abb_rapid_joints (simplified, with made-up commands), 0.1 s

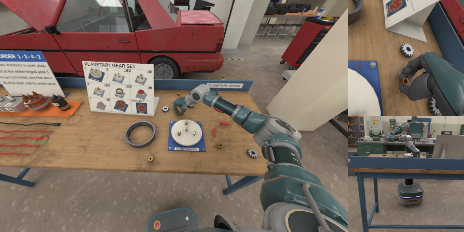R joints 59 45 -64 88 71 -55 -5, 620 -132 857, 0 0 -100, 75 66 0, 8, tips 15 35 124, 24 56 125, 7 60 125, -10 40 63, -21 39 57. Torso joints 670. Base. Head -9 48. Camera 132 -17 1390, 66 -11 -74, -16 -99 0
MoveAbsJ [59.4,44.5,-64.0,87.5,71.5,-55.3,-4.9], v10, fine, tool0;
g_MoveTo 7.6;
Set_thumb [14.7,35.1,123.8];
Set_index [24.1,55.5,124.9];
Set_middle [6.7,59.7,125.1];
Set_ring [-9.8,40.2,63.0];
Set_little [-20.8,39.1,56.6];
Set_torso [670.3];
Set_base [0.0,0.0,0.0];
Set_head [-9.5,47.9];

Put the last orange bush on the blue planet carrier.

MoveAbsJ [60.6,45.0,-63.4,88.7,72.0,-57.0,-4.2], v60, fine, tool0;
g_MoveTo 0.0;
Set_thumb [15.8,46.5,120.0];
Set_index [22.9,49.8,123.0];
Set_middle [5.7,53.1,122.1];
Set_ring [-9.8,40.2,60.0];
Set_little [-20.3,39.3,55.1];
Set_base [0.1,0.0,0.0];
